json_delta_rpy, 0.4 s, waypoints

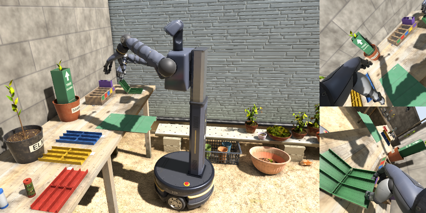R 646 -153 120, 22 7 -97, -31 95 0, 23, tips 15 18 124, 15 69 126, 6 44 70, -10 41 63, -21 39 57. L 318 411 351, 0 0 -100, -100 0 0, 96, tips 15 12 123, 21 -106 124, 4 -106 125, -13 -107 122, -28 -104 102. Base. Camera -461 1580 688, 36 -85 -39, -93 -38 -4

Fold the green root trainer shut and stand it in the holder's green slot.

{"right": {"position": {"x": -37.4, "y": -13.7, "z": 18.0}, "rotation": {"roll": 6.9, "pitch": -18.4, "yaw": -1.2}, "grip": 0.09, "thumb": {"thumb_x": 0.2, "thumb_y": 4.4, "thumb_z": -0.5}, "index": {"index_x": 0.4, "index_y": -4.3, "index_z": -0.7}, "middle": {"middle_x": -0.1, "middle_y": -0.1, "middle_z": 0.6}, "ring": {"ring_x": -0.1, "ring_y": -0.8, "ring_z": 0.7}, "little": {"little_x": -0.3, "little_y": -0.1, "little_z": 0.4}}, "left": {"position": {"x": -0.2, "y": -0.3, "z": 0.0}}, "base": {"forward": 0.1, "left": 0.0, "turn_left": 0.0}}
